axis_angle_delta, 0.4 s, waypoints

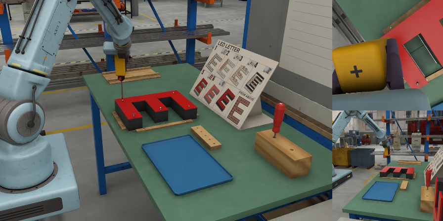R 479 440 241, 25 54 -80, 90 -43 -1, 41. Base. Camera 127 -834 622, 35 84 -42, 92 -38 1

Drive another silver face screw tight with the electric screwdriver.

position: 0.1 -4.7 1.7; rotation: -0.01 -0.02 1.00 8.2; gripper: 3.2
